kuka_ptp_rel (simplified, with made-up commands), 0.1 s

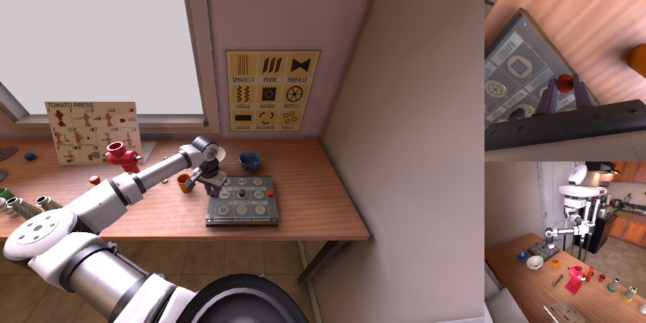R joints -72 91 93 115 91 87 162, 669 116 51, -1 0 -100, 42 91 0, 25. Torso joints 673. Base. Head 0 43. Camera 253 0 610, 73 0 -68, 0 -100 0

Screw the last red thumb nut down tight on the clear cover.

GRIP(42.2)
